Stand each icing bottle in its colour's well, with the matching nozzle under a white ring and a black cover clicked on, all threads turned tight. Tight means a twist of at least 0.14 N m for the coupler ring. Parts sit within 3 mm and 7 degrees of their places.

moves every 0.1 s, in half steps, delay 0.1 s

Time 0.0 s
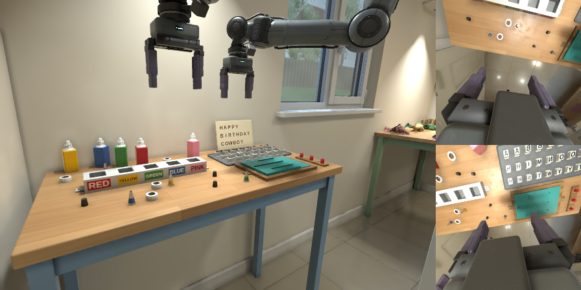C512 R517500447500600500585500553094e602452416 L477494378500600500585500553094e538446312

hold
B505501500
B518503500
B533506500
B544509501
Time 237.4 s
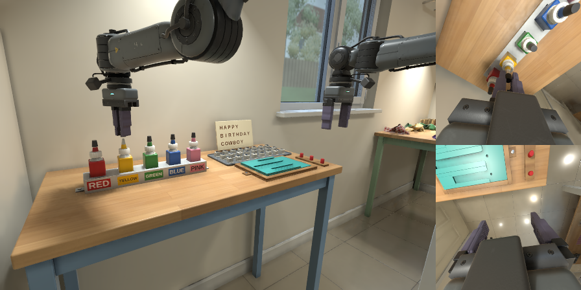C512 R599522433500600500582500557094e648465357 L431528408500600500588500453014e496471349

L500524500
L500524500
L499516498
L500516500
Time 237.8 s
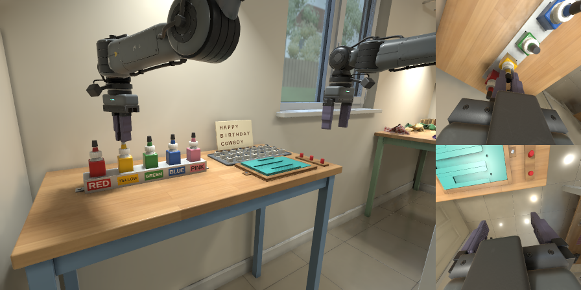C512 R599522433500600500582500557094e648465357 L431532408500600500588500453014e495471348

L500518500
L500520500
L502524499
L502526499
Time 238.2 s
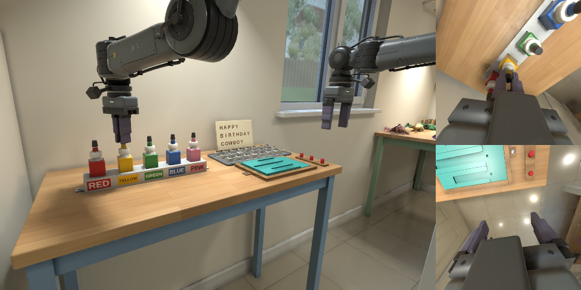C512 R599523433500600500582500557094e648465357 L431533408500600500588499453014e494471348

L504524498
L504512498
L504502498
L502500499
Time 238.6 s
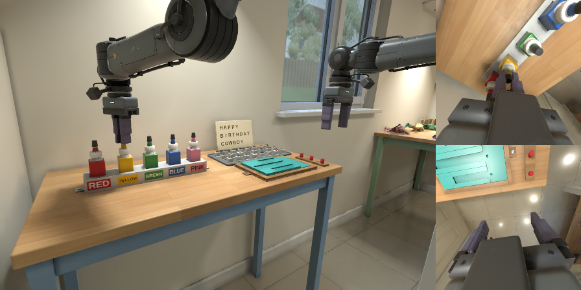C512 R599523433500600500582500557094e648465357 L431533408500600500589500453015e494471348

L500498500
hold
hold
L500500500500500500536
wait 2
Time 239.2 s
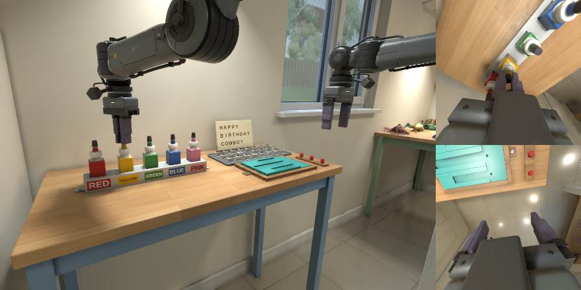C512 R599522433500600500582500557094e648465357 L431533408500600500588500453015e495471347

hold
hold
hold
L501496502502498499500
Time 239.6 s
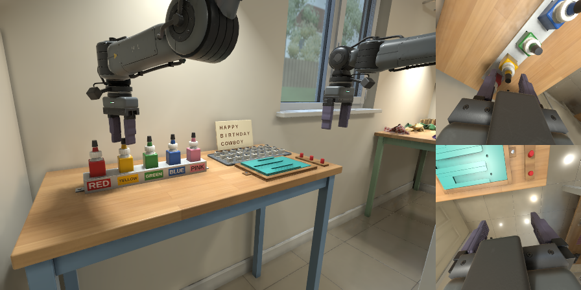C512 R599522433500600500582500557094e648465357 L431533408500600500588500453051e495471347

L501482502505486497500
L502466504512472497500
L501454506522450494500
L499448507530434492500
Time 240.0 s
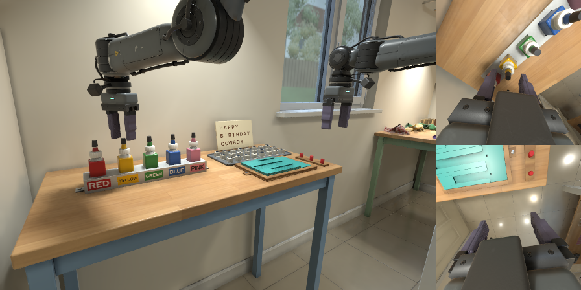C512 R599522433500600500582500557094e649465357 L431529409501600505593501463051e498472349

L498454505527438496500
L498464505521450499500
L497474504516466501500
L497484504510480502500
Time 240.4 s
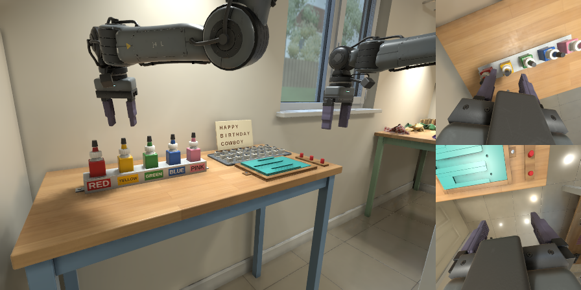C512 R599522433500600500582500557094e649465357 L431519410498597525600500508051e510473353

L499494503503490501500
L498498501
L497500499500500500500
L500500500
